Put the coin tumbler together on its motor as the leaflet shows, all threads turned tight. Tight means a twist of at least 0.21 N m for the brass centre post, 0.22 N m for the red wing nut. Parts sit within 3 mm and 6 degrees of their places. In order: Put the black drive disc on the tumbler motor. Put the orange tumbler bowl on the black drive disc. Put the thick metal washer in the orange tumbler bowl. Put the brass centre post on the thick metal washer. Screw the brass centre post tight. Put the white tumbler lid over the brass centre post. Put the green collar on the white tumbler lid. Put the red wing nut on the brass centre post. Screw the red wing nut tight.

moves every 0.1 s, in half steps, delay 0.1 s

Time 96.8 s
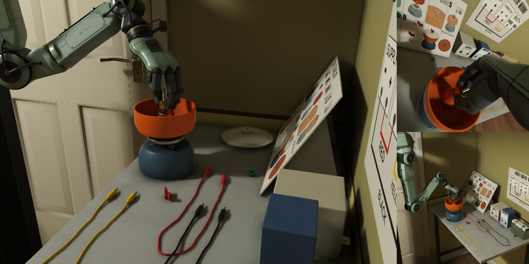C523 R477575477498600500568501427024t519532648i532575650m508576650r487551568e377555494

R501498501501432499500t500500499
R499500499501434499500t500501500i500502500m500503500r500499503
R499500499501434499500i500503500m500503500r500499506
R500500500501434499500t501501501i499503500m500503500r500499506
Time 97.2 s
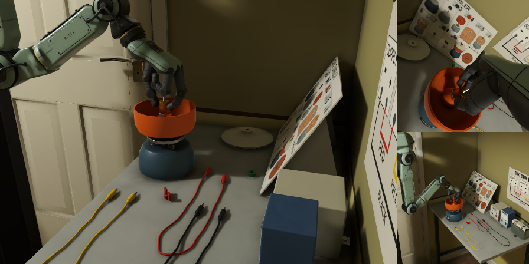C523 R477575478499600500596501471027t519531648i532578650m508578650r487550569e372555494

R500500500501432499500r500499507
R500500500500430500500r500499506
R501500499500428500500
R501500499501424501500t500501500m500499500
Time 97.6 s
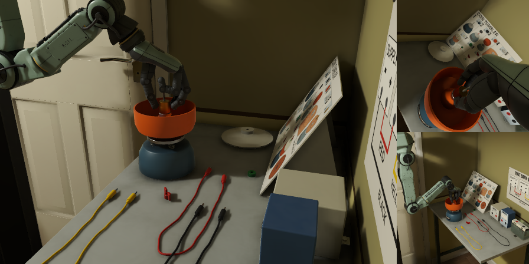C523 R477575478499600499597501523029t520532649i531581650m508581650r487549577e377555493

R501500499501418501500t500504500i500496500m500496500
R500500500501412501500t500505500i500495500m500495500
R500500500503432503500t499500500m500495500
R501500499503470503500t500499500i500495500m500495500
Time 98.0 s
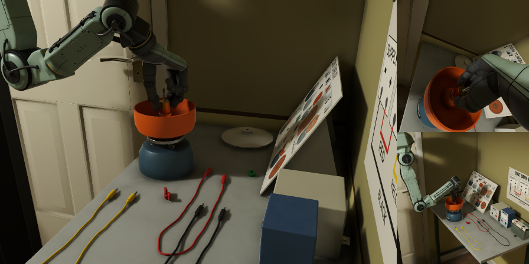C523 R477575478500600499565500576025t520533649i531578650m508577650r487549579e391554486

Ri500495500m500495500
Ri501500500m500495500
Rt500505499i500499499m500499499
R500500500499524501500t501509498i499498499m500498498r500500498
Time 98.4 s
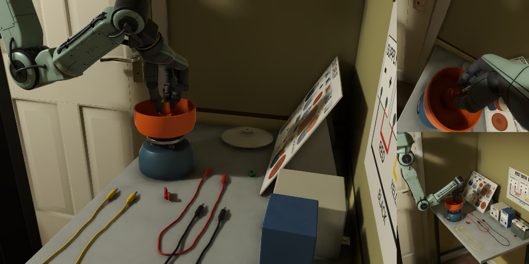C523 R477575478500600500555500584023t520532649i531574650m508573651r487549579e395553484

R499500501499564501500t501513497i499495499m499496498r500500496
R496500502500584500500t501509498i499497499m500497498
R497498503499584499500t502509498r500500496
R500498503499580499500t503509498i499496499m500496498r500500497
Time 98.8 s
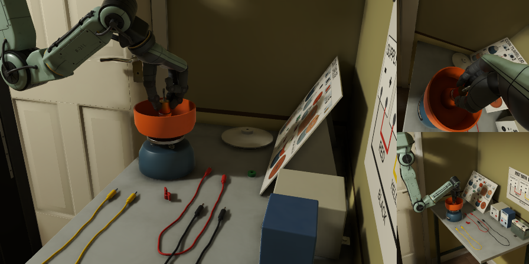C523 R477575477499600501583501556020t518534648i531574650m508573650r487549576e385555489

R500500500499574499500t503510498r500500497
R499498501499570499500r500501497
R500498503499568499500r500501497
R500500503499566499500m500495498r500501497
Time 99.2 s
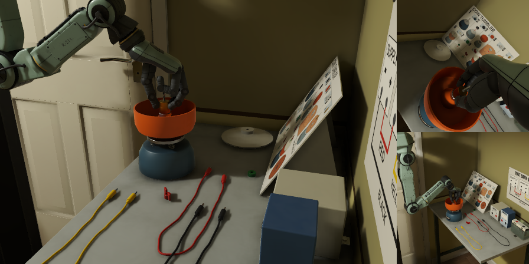C523 R477575477499600501600501502020t519535648i531575650m508574650r487549572e374555494

R500498503499566499500
R501498501497566500500t503509498i499495498r500501497
R501498501497568500500
R501498501499570499500
